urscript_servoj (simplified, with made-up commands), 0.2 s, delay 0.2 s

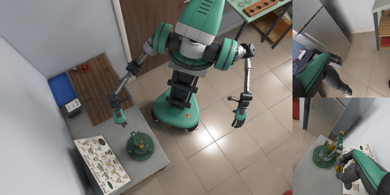R joints 33 31 -5 85 52 -85 -32, 553 -299 272, 0 -1 -100, 79 61 0, 20, tips 15 29 124, 24 64 125, 7 64 125, -10 43 56, -22 42 51. L joints -57 25 36 126 44 -46 0, 226 441 121, -1 -1 -100, -98 -18 2, 96, tips 15 12 123, 21 -101 126, 4 -106 126, -13 -107 122, -28 -104 102. Torso joints 439. Base. Camera 837 48 1609, -35 -18 -92, -35 94 -5
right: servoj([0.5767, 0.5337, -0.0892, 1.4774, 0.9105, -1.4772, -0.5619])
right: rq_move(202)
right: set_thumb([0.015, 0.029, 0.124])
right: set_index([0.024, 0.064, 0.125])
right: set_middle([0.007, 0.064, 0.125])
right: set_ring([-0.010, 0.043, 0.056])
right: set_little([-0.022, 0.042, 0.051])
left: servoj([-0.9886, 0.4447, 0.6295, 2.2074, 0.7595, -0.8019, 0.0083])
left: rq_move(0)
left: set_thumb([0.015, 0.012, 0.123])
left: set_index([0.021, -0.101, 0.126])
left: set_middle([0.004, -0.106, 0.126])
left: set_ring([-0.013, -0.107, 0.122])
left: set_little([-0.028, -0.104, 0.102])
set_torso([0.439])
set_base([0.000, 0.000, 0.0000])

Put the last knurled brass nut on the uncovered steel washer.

right: servoj([0.7962, 0.4114, -0.2248, 1.3354, 0.8406, -1.4941, -0.5030])
right: rq_move(242)
right: set_thumb([0.017, 0.043, 0.120])
right: set_index([0.022, 0.056, 0.123])
right: set_middle([0.006, 0.058, 0.123])
right: set_little([-0.021, 0.041, 0.051])
left: servoj([-0.9890, 0.4445, 0.6297, 2.2075, 0.7604, -0.8015, 0.0078])
left: set_index([0.021, -0.105, 0.125])
